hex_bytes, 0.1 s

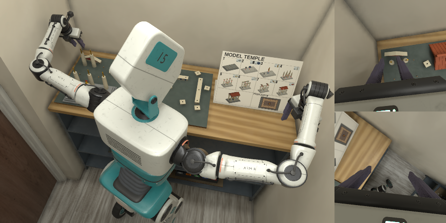R 548 911 606, 9 100 2, 26 0 -97, 128. L -511 997 1264, 8 90 43, 98 0 -19, 42. Base. Camera 2030, 1 79 61, 100 -2 0

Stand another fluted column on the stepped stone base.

8008008008008008000007D5803860800800800ACD800800800
